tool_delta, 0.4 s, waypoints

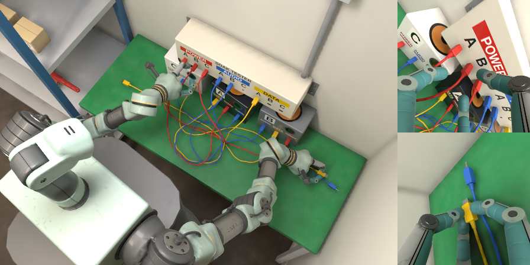R 395 1356 399, 81 57 -13, -56 82 9, 11, tips 0 -7 147, 22 6 144, -10 5 147. L -86 1136 678, 47 50 73, 28 -86 42, 48, tips 0 30 146, 30 -18 146, -27 -16 147. Base. Camera 1372, -3 93 38, 100 3 0

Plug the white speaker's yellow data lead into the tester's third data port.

R501492502499499500489t500508495i491501499m512494493 L500498488501500499496t500500500i496503500m501501500 B500500500
